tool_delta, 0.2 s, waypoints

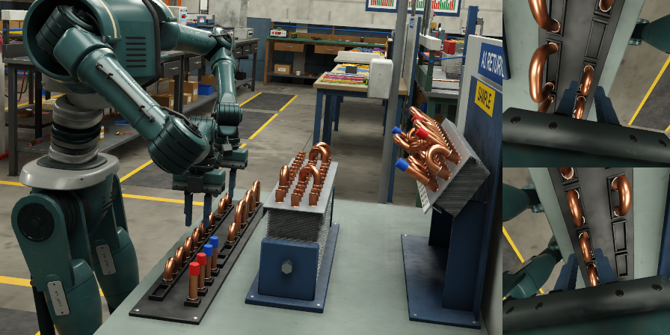R -92 473 1571, 0 100 -1, 99 -1 -17, 29. L -44 474 1847, 0 100 0, -98 0 17, 29. Base. Camera 536, 1 21 98, 100 -6 0

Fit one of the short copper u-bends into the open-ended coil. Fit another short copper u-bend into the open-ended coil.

R499500514500500500500 L500500514500500500500 B500500500
